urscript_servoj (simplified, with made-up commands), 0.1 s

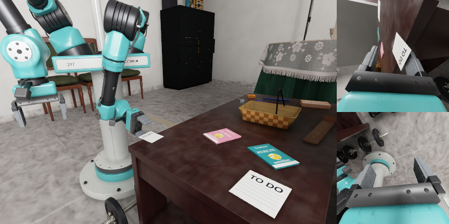R joints 8 58 122 -96 20 78, 546 -220 650, -1 0 -100, 18 -98 0, 94. L joints -15 100 100 45 -97 86, 497 98 525, 86 43 -30, -27 -12 -96, 67. Camera 1142 -54 822, -88 35 -32, 38 92 -4
right: servoj([0.1436, 1.0134, 2.1231, -1.6800, 0.3497, 1.3550])
right: rq_move(0)
left: servoj([-0.2614, 1.7515, 1.7479, 0.7896, -1.6915, 1.4995])
left: rq_move(74)

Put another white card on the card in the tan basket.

left: rq_move(85)
